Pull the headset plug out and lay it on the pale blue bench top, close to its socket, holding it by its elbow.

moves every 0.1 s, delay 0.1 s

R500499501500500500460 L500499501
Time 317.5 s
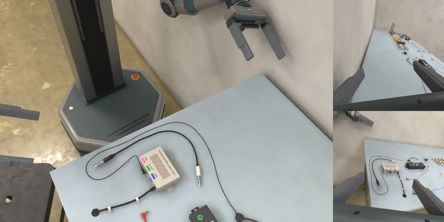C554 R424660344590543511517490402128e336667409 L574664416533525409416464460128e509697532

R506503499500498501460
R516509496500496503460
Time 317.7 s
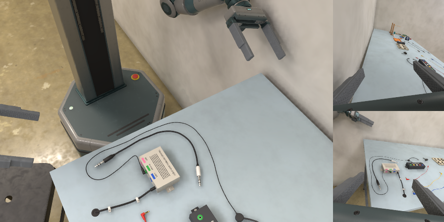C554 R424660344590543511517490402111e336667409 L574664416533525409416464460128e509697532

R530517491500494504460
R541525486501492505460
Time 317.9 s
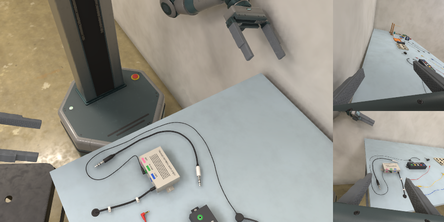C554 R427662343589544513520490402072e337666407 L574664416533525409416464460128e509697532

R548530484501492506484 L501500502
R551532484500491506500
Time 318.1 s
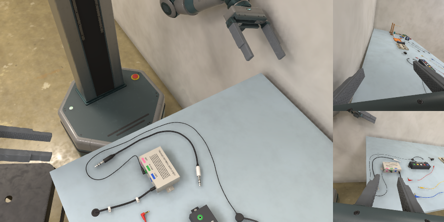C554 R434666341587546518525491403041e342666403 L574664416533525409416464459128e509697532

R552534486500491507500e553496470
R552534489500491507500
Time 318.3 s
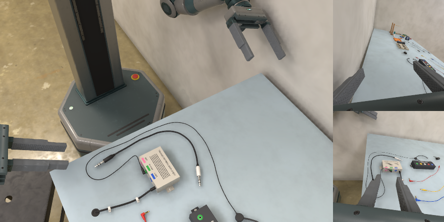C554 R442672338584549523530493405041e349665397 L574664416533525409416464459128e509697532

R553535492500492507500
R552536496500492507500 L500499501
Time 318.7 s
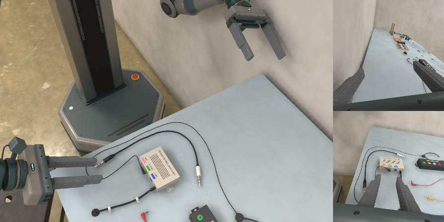C554 R459684335577555532540496409041e367663389 L574664417533525409416464459128e509697532

R545536512500492506500
R537530514499493505500
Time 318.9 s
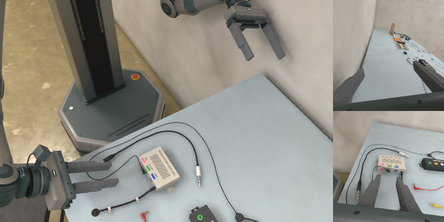C554 R468691336573557537545498411041e376662386 L574664416533525409416464459128e509697532

R524520512499496504500
R512510508
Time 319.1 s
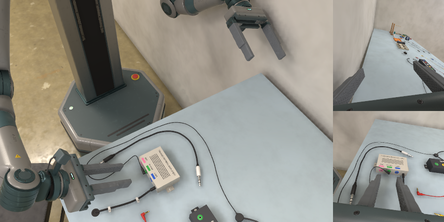C554 R474696338570559539549500413041e382662385 L574664416533525409416464459128e509697532

hold
hold
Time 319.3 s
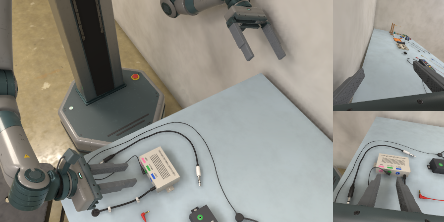C554 R476698339569560540550500413041e385662385 L574664416533525409416464460128e509697532

R500499501
hold
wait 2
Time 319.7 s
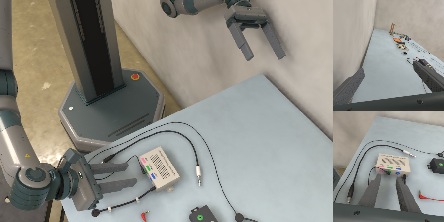C554 R476698339569561540550500413041e385662385 L574664416533525409416464460128e509697532

hold
R500498501
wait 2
R506505505500499499500
R513513508e515505505
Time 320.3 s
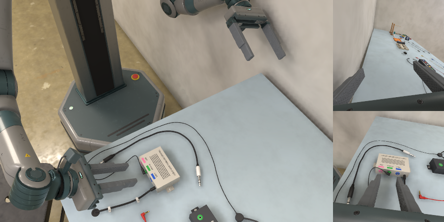C554 R476698339569561539550500413041e385662385 L574664416533525409416464460128e509697532

R518517512
R519517512
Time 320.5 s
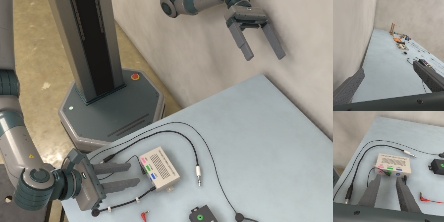C554 R478700340569560540550500414041e386662386 L574664416533525409416464460128e509697532

R516513510
R512509508
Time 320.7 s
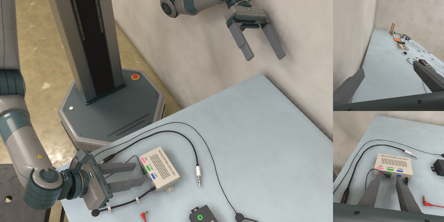C554 R482703342569560540550500414041e389664387 L574664416533525409416464460128e509697532

R506505505
hold
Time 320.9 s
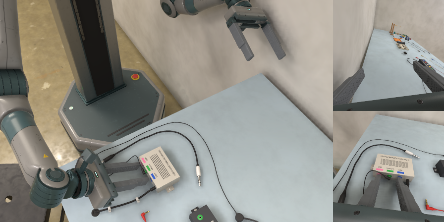C554 R484705343569560540551500414041e391665388 L574664416533525409416464460128e509697532

hold
hold
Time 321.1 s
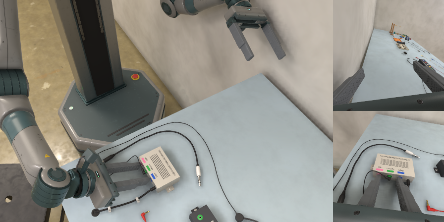C554 R484705344569560540550500414041e391665388 L574664416533525409416464460128e509697532

hold
R500499501500500500460
hold
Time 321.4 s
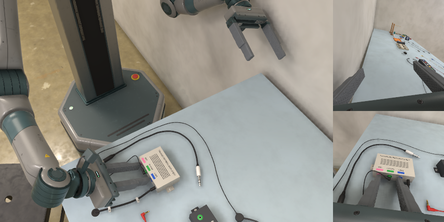C554 R484705344569560540550500414041e391665388 L574664416533525409416464460128e509697532

hold
hold
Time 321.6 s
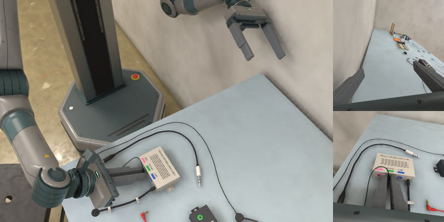C554 R484705343569560540550500414007e391665388 L574664416533525409416464460128e509697532

R499499502
R497499501
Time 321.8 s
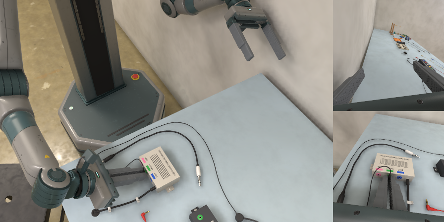C554 R484705343569560540550500414007e391665388 L574664416533525409416464460128e509697532

R494499499
R491499497
R487499495
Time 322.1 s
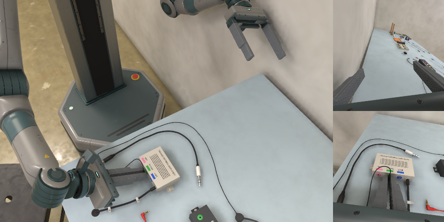C554 R484705343570560540550500414007e391665388 L574664417533525409416464460128e509697532

R483498493 L499499501
R481499491498500504500
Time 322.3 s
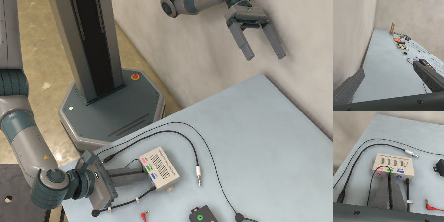C554 R483705343570559540550499414007e390665388 L575664417533525409416464459128e509697532

R483499492496500508500
R487500494493500513500
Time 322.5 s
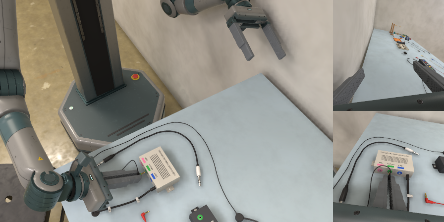C554 R479705341569560540550500413007e388664387 L574664417533525409416464460128e509697532

R489501495491500516500 L501499501
R492502496490500517500 L500499501
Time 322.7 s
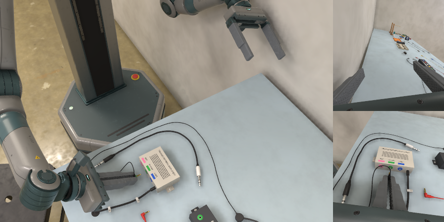C554 R477706340565566538550500413007e387663386 L574664416533525409416464460128e509697532

R494502497491500515500
R495502498494500511500e505496496
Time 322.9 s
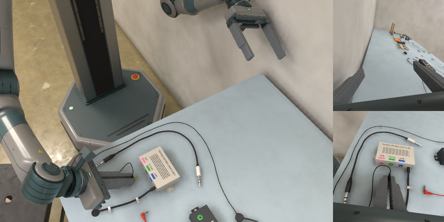C554 R476706339558574534550500413007e386661385 L574664417533525409416464460128e509697532

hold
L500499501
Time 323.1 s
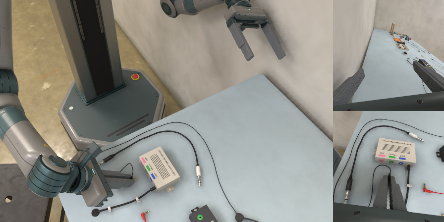C554 R475707338552580530550500413007e386660384 L574664416533525409416464460128e509697532

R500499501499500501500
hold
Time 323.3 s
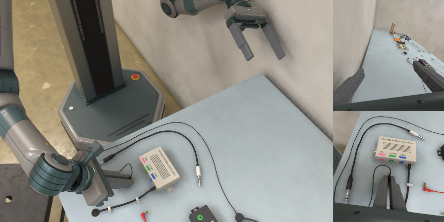C554 R474707338551581530550501413007e387660384 L574664416533525409416464460128e509697532

hold
R500498501500500500524
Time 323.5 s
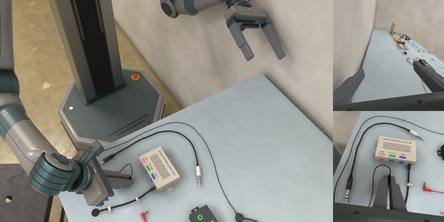C554 R475707338550581529550500413007e387661384 L574664416533525409416464460128e509697532

hold
hold
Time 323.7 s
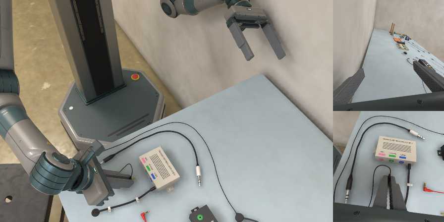C554 R475707338550581529550500413011e387661384 L574664416533525409416464460128e509697532

hold
R499498501
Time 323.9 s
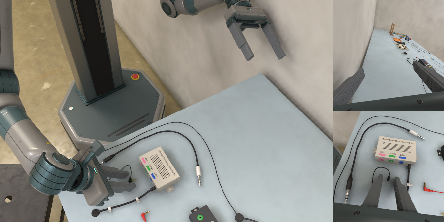C554 R475707338550581529550500413031e387660384 L574664416533525409416464460128e509697532

R495494499501500498500
R489488495502500496500
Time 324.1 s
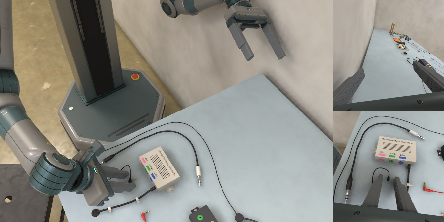C554 R475707338550581530550500413031e387660384 L574664416533525409416464460128e509697532

R480479489504500493500
R472470485506500490500
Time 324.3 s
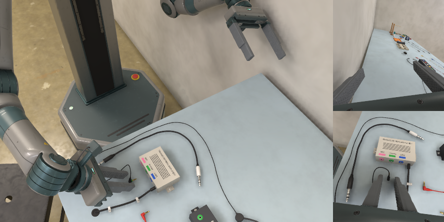C554 R473705338552580530550500413031e386660384 L574664416533525409416464460128e509697532

R465462480507500486500
R461458479509500484500
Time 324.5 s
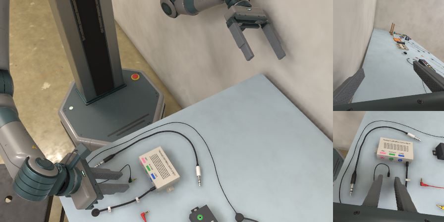C554 R469701335556577533550500413031e383659383 L574664416533525409416464460128e509697532

R463460480508500485500
R469466484507500488500
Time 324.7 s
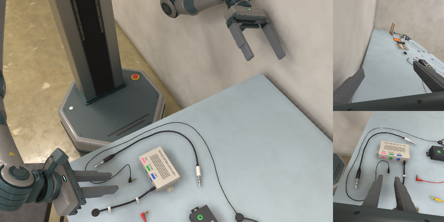C554 R463695331562570536550500413031e379656381 L574664416533525409416464460128e509697532

R480478490504500493500
hold
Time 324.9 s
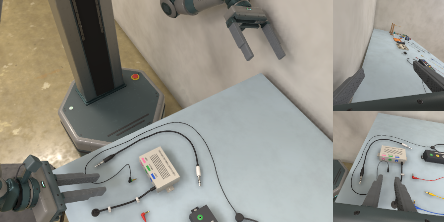C554 R457689328567563539550500413031e376653379 L574664416533525409416464460128e509697532

R497495500501499499500
hold
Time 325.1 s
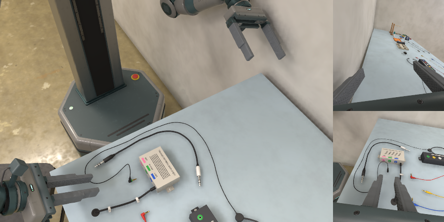C554 R455686327569560540550500413031e376652378 L574664416533525409416464460128e509697532

R500499501
hold
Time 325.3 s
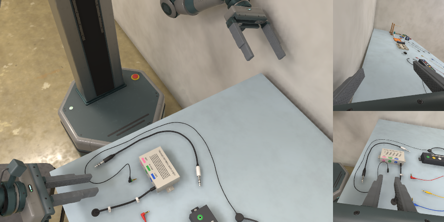C554 R455686327569560541551500414031e376652378 L574664416533525409416464460128e509697532

hold
hold
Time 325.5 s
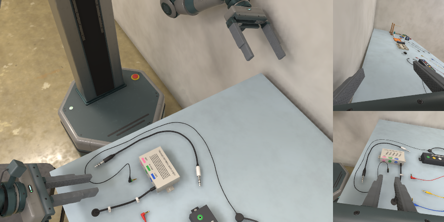C554 R455686327569560541551500414031e376651378 L574664416533525409416464460128e509697532

hold
hold
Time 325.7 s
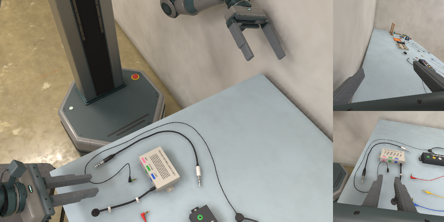C554 R455686327569560541551500414031e376651378 L574664416533525409416464460128e509697532

hold
R500499502
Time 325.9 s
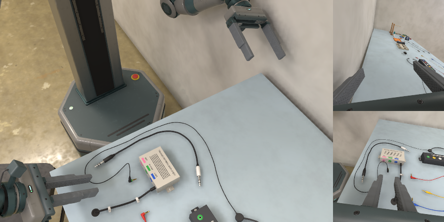C554 R455686327569560541551500414031e376651378 L574664416533525409416464460128e509697532

hold
hold
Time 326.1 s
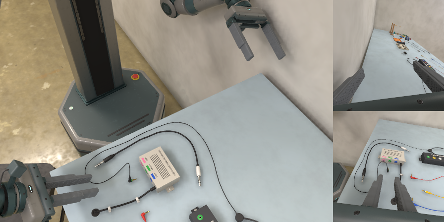C554 R455686327569560541551500414031e376651378 L574664416533525409416464460128e509697532

R500498502
hold
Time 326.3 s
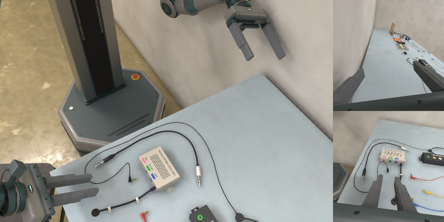C554 R455686327569560541551500414031e376652378 L574664416533525409416464460128e509697532

hold
hold
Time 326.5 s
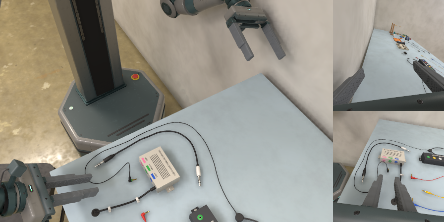C554 R455686327569560541551500414031e376652378 L574664416533525409416464460128e509697532

hold
hold
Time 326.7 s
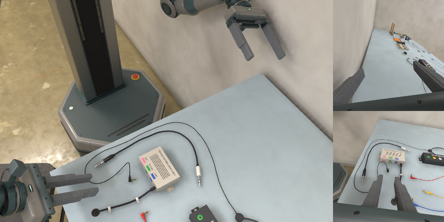C554 R455686327569560541551500414031e376652378 L574664416533525409416464460128e509697532

hold
hold
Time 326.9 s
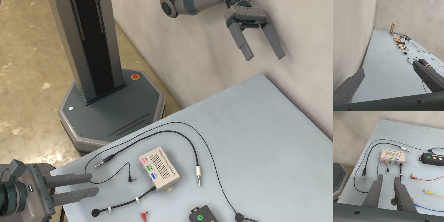C554 R455686327569560541551500414031e376652378 L574664416533525409416464460128e509697532

hold
hold
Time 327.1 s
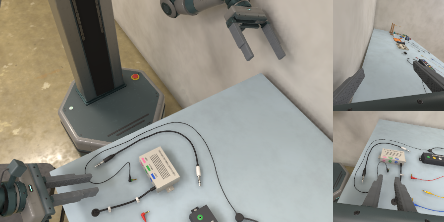C554 R455686327569560541551500414031e376652378 L574664416533525409416464460128e509697532

hold
hold
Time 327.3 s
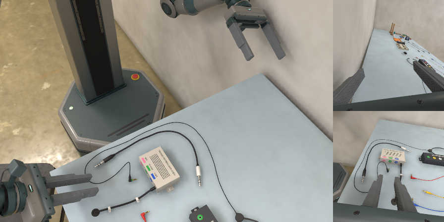C554 R455686327569560541551500414031e376652378 L574664416533525409416464460128e509697532

hold
hold
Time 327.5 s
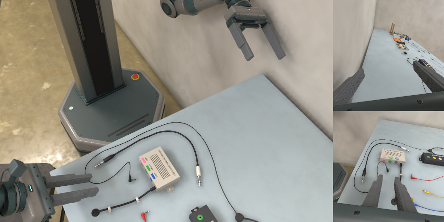C554 R455686327569560541551500414031e376652378 L574664416533525409416464460128e509697532

hold
hold
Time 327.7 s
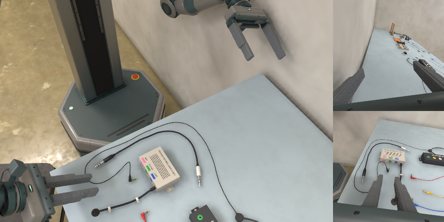C554 R455686327569560541551500414031e376652378 L574664416533525409416464460128e509697532

hold
hold
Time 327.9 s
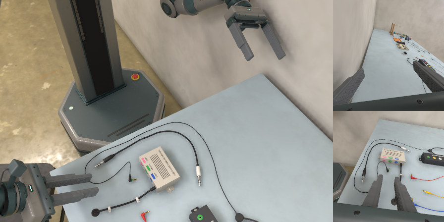C554 R455686327569560541551500414031e376652378 L574664416533525409416464460128e509697532

hold
hold
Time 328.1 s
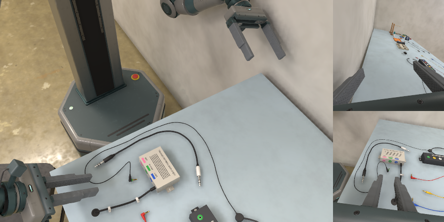C554 R455686327569560541551500414031e376652378 L574664416533525409416464460128e509697532

hold
hold
